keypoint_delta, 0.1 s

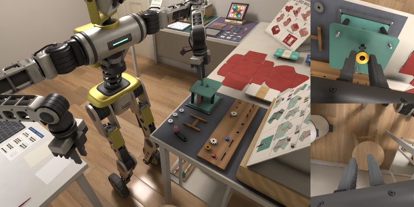R -284 520 370, 0 100 0, 26 0 97, 20. L 192 559 843, 13 99 -9, 62 0 79, 23. Base. Camera 715, -5 65 76, 100 8 0

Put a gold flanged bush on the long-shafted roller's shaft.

R500500500 L501501500486500480515500516 B500500500
